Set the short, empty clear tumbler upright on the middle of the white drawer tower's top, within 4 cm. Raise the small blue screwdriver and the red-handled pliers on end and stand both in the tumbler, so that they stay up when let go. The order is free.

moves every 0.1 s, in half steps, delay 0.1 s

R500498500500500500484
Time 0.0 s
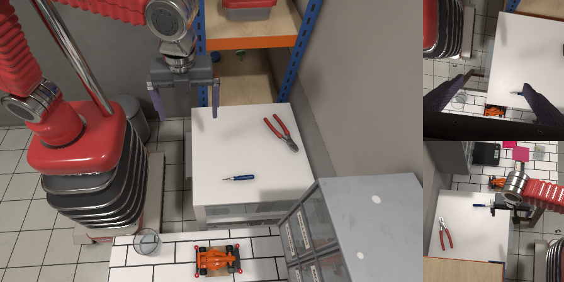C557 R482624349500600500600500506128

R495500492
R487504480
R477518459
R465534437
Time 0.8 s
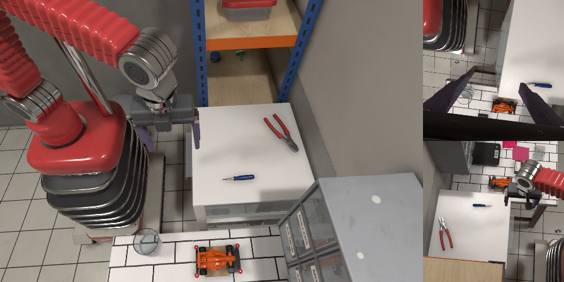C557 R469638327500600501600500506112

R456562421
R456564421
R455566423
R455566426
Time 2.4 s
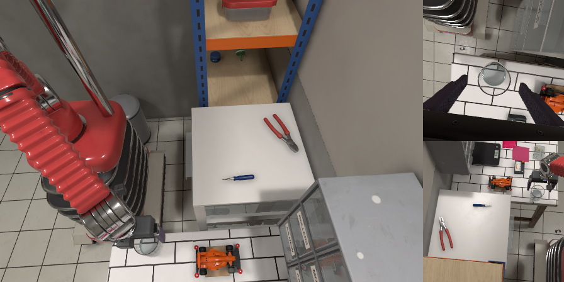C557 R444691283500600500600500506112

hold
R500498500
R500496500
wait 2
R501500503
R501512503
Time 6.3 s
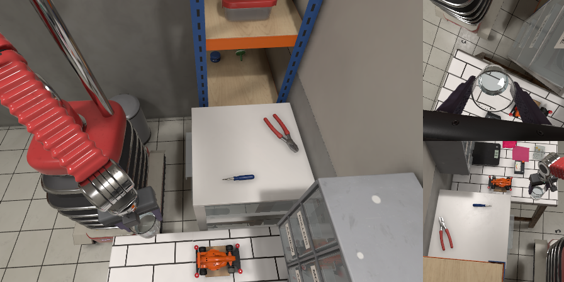C557 R449672296500600499591500541078

R552438581502466501500
R560444580502468501500
R567450577501470498500
R570456576501470498500
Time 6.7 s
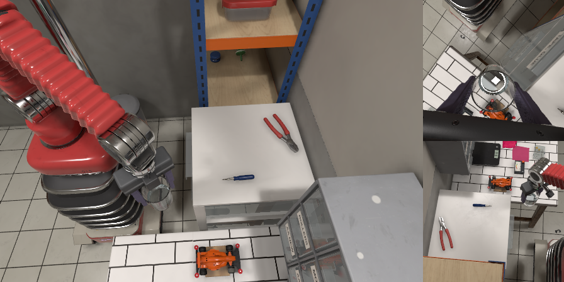C557 R461660313499600499578501562078

R575460575501470498500
R581464574500470500500
R584468569500472500500
R586472566501472498500
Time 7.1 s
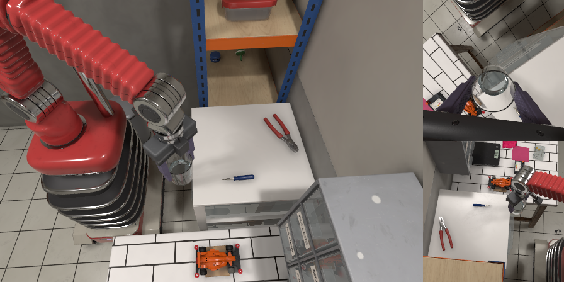C557 R478652329499600499562501578078

R590478563501470498500
R594482561501470498500
R594486557501470498500
R597492553501468498500
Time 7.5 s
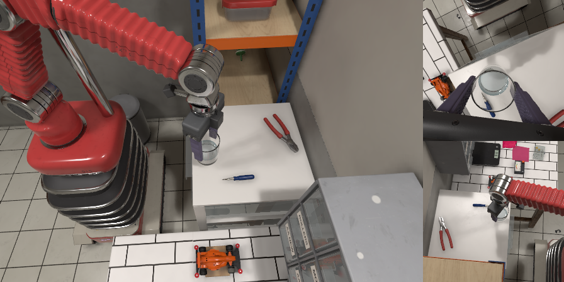C557 R498648343500600500543500590078

R599502550500466500500
R598512544500464500500
R584524536501464498500
R569534526501464498500
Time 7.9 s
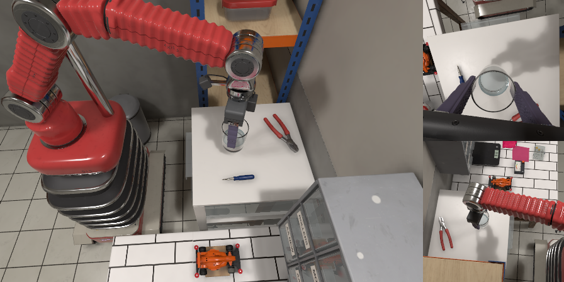C557 R519650353499600500518500598078

R547538516499470497500
R527536510499476497500
R512522503501484498500
R503512499500492500500
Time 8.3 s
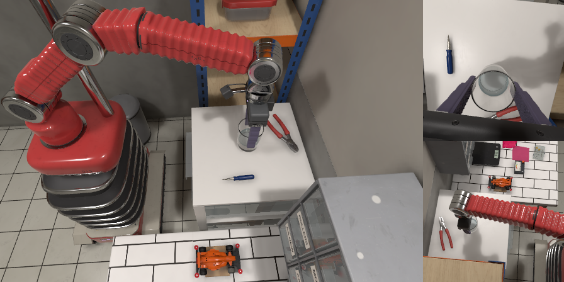C557 R528658356500600500496500600078

hold
hold
R500496500
hold
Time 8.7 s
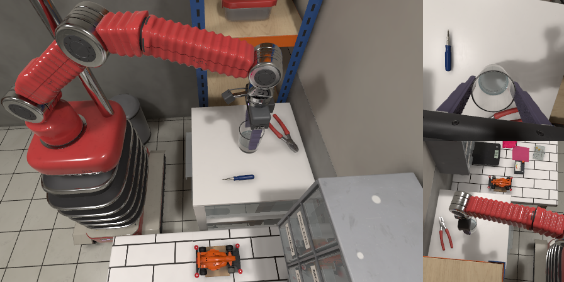C557 R528659356500600500494500600078

hold
hold
R500498500
R500500500
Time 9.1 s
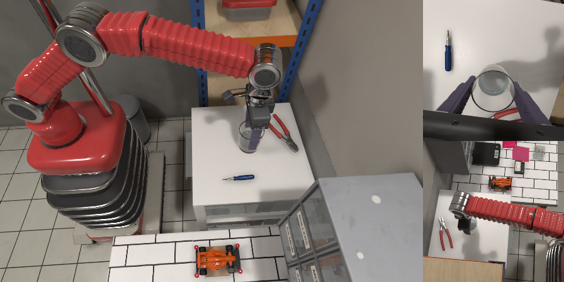C557 R528660356500600500494500600078

R500504500
R499504502
R499504502
R500496500
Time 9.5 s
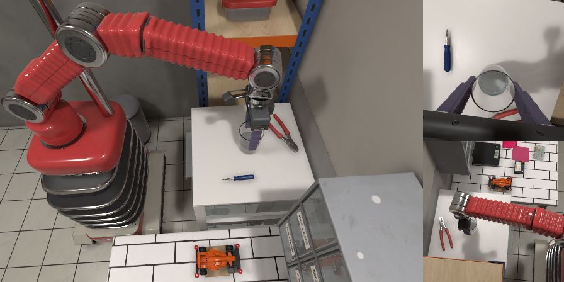C557 R528661356500600500494500600078

hold
hold
hold
hold
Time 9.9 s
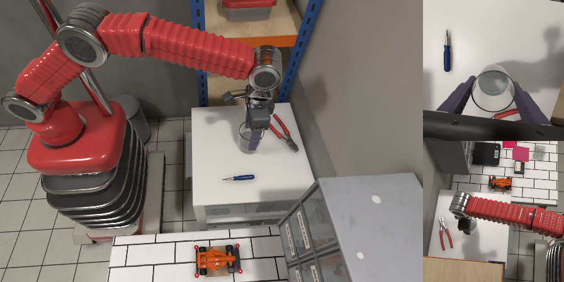C557 R528661356500600500494500600078

hold
R500496500500500500520
R500498500
hold
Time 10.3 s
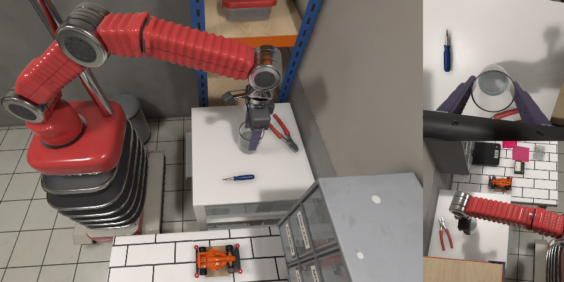C557 R528661356500600500494500600078

hold
hold
hold
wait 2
R500484500
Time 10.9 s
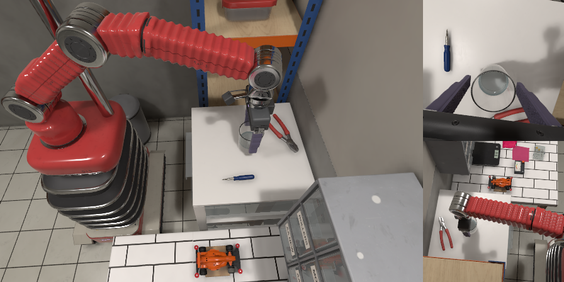C557 R528661356500600500494500600098

R500466500500500500460
R500440500500500500460
R499420497500498500460
R501412484
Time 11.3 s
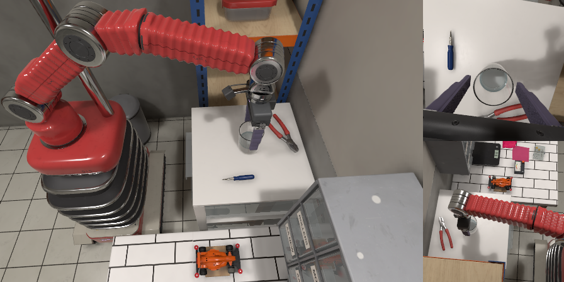C557 R528651356500600500494500600098

R501418465
R501454439502498501460
R503492418500498500460
R503530414500498500467
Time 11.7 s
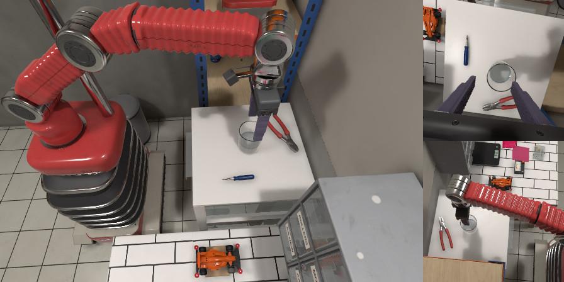C557 R529638346500600500493500600068

R502552423
R501572436
R501580451
R502584468497498501500
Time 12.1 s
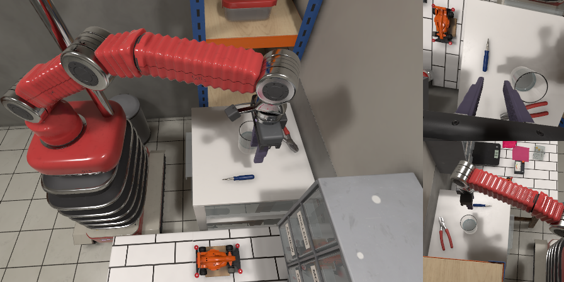C557 R529651330500600501492499600040

R501580479
R501562491
R501538496
R500514500
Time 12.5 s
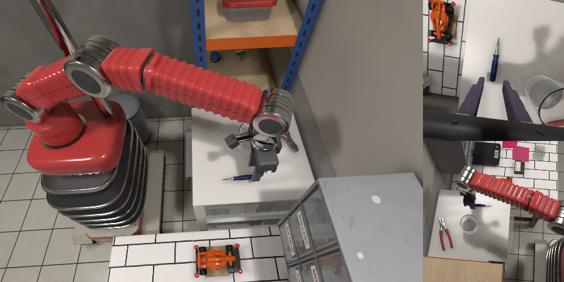C557 R529667326500600500491500600040

R500502500
hold
hold
R500500500
R500504500
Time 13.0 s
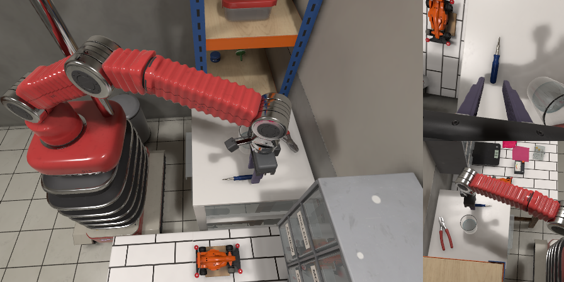C557 R529668326500600499491501600040

R500508500
R501508498
R499508497
R499508497
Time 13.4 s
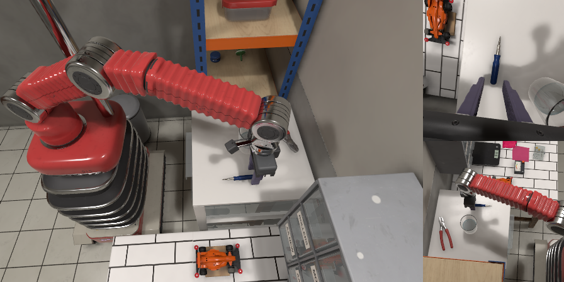C557 R529671326500600499491501600040

R500508500
R500508500
R500508500
R500508500
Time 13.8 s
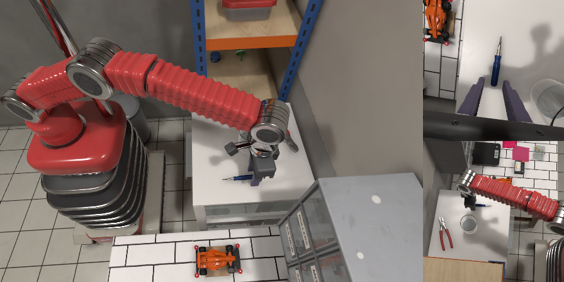C557 R529673326500600499491501600040

R500506500
R500506500
R500508500
R500498500
hold
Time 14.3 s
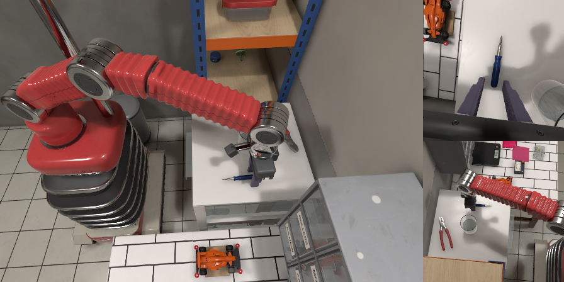C557 R529674326500600500491500600040

hold
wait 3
R499498502500500500460
hold
hold
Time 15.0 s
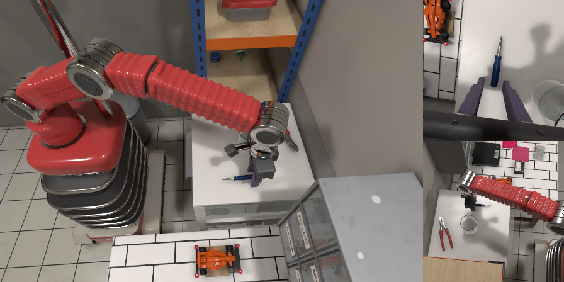C557 R529674326500600500491500600039

hold
hold
hold
hold
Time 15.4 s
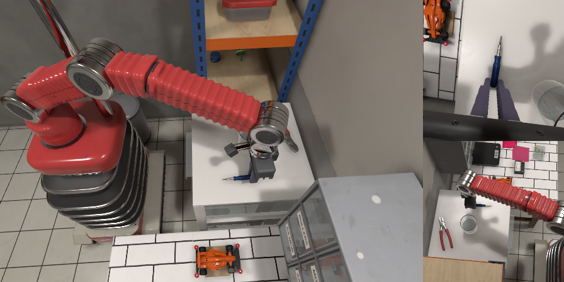C557 R529674326500600500491500600014

hold
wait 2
R502484501501498498500
R502468501503498495500
R504450505505496484500
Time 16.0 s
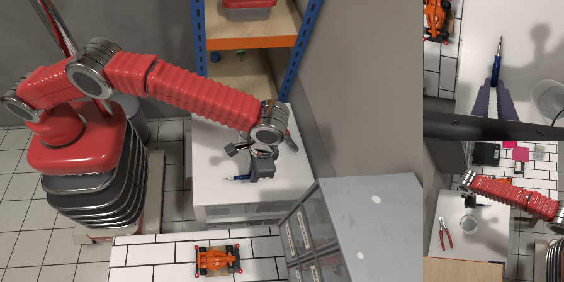C557 R529671326502600501490500600014

R506438509509492475500
R509430515511490469500
R509430523512490467500
R509430527513490465500
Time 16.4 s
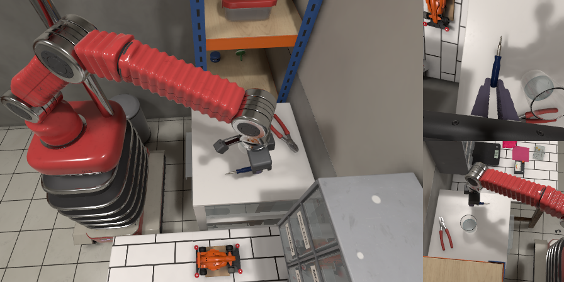C557 R531657329523597509483495598014

R506432530513490465500
R505432537513490465500
R505434539513490465500
R505438539512490467500
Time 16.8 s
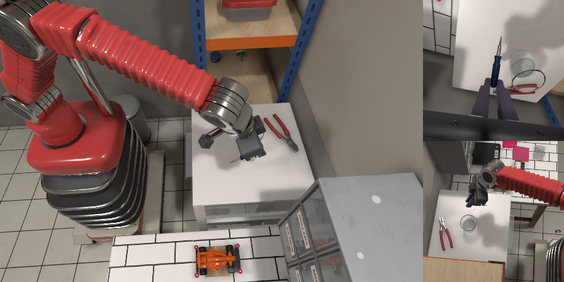C557 R533643337546587520474492596014

R504442541512490467500
R505444544513488465500
R502446544513488465500
R502450542512490467500
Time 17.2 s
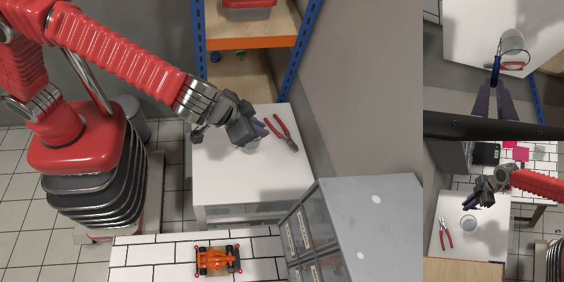C557 R534631346564570531464492593014

R503456540513490468500
R504462538515488467500
R502468537513488465500
R501476532513490465500
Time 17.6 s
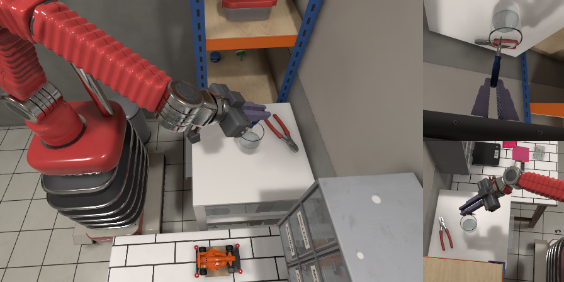C557 R534623355576549543454494589014

R500484529513490465500
R500494522512488467500
R500500514511490469500
R500502507508492477500
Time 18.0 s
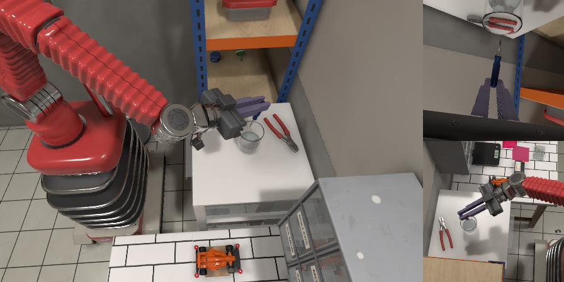C557 R534621360582525552447498585014

R502504504505496484500
R501502503503498492500
hold
hold
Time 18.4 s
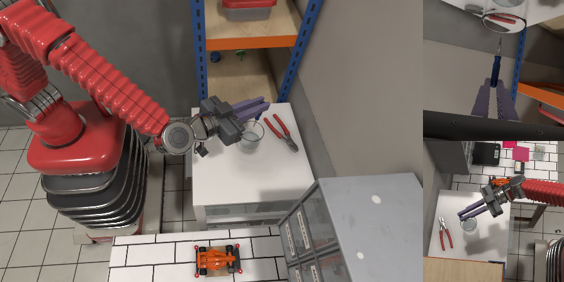C557 R535622360582518554445500584014

hold
R500522500
R497548501
R497570501
R500580500
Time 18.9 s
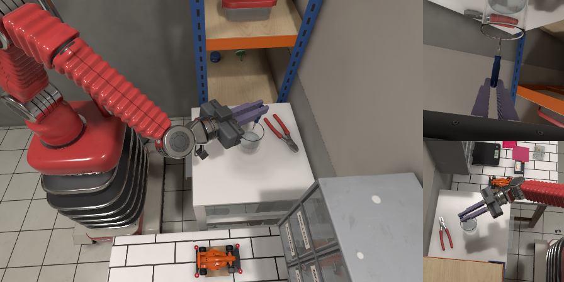C557 R534629360582518554445500583014

R500574500
R499554502
R500534500
R500520500
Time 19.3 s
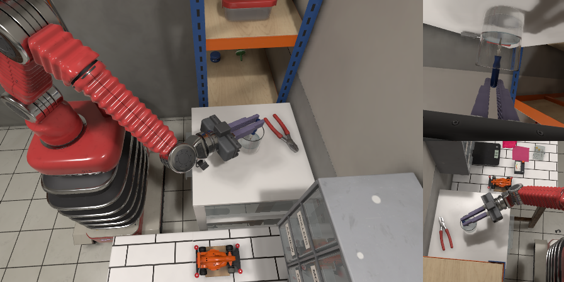C557 R534644360582518554445500584014

R500508500
hold
hold
hold
R500502500
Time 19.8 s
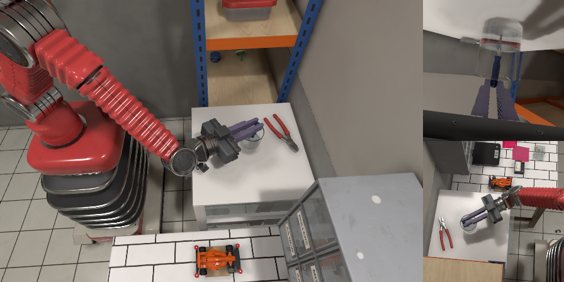C557 R534646360582518554445500584014

R500504500
R500506500
R499506502
R500498500
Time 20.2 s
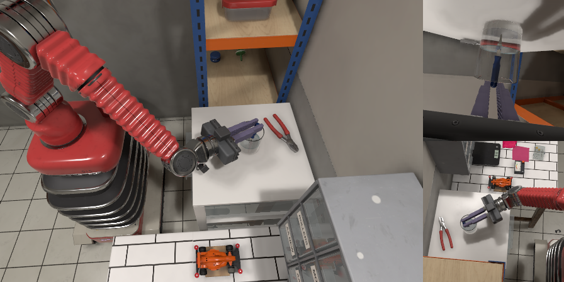C557 R534647360582518554445500584014

hold
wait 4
R499498502500500500512
hold
hold
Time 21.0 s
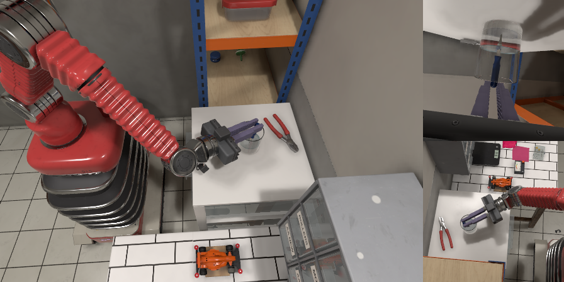C557 R534647360582518554445500584014

hold
hold
hold
hold
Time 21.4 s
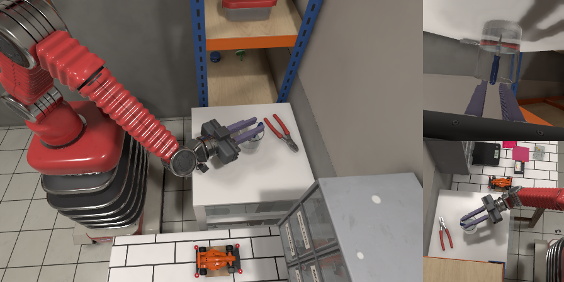C557 R534647360582518554445500584026

hold
R490488493
R480478487499498502540
R478474486492494502540
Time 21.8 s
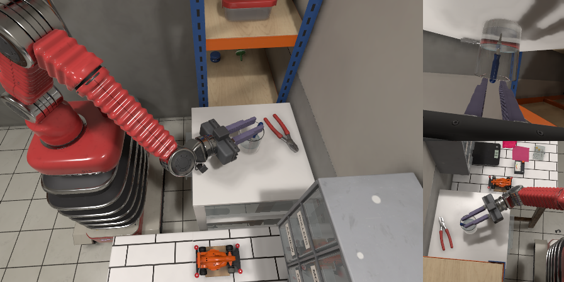C557 R532645359582518554445500583026

R482474491483490504540
R493478500475484505540
R503484507470480506540
R508492513468480508540
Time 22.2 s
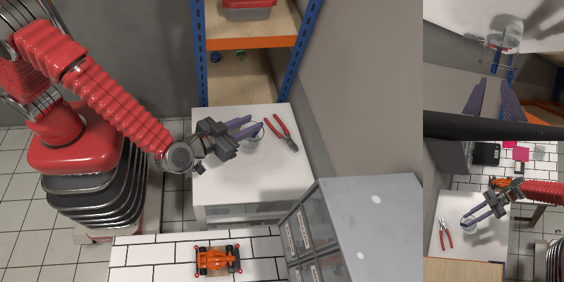C557 R530640358575531559436512576040

R512494515468480508540
R514494516470480506500
R516496515470482506500
R519498519468482508500
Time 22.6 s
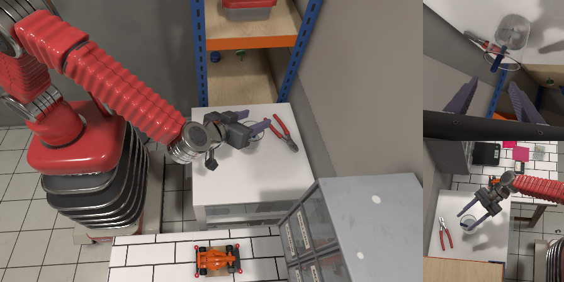C557 R533640361564549560425524561076

R520498520468480508500
R523500520468480508500
R525502521470480506500
R525506524470480506500
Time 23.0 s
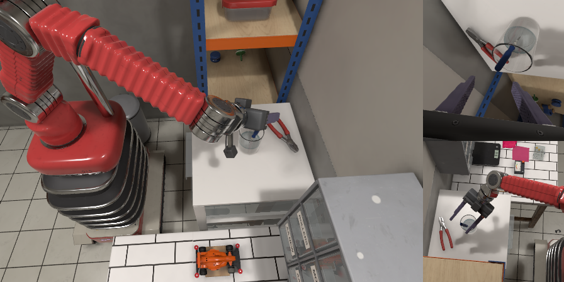C557 R538641366551566555415532542080

R525506521470482506500
R525508521468482508500
R526508522468480508500
R526512522470480506500
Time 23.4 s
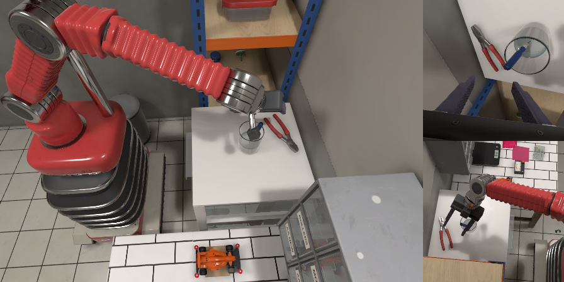C557 R544643370539581544408534520080

R526516519470480506500
R524518518470482506500
R524520518470482506500
R522522517470480506500
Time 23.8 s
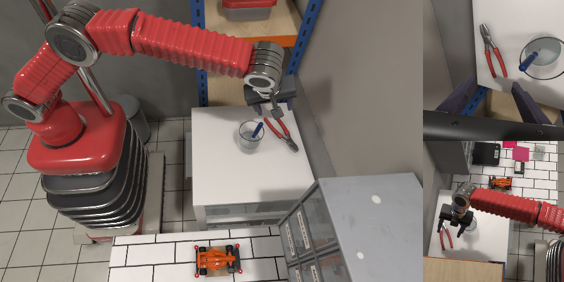C557 R549647374529591529405531499080

R522526514468480508500
R520530510468480508500
R517534511470480506500
R515538507470480506500
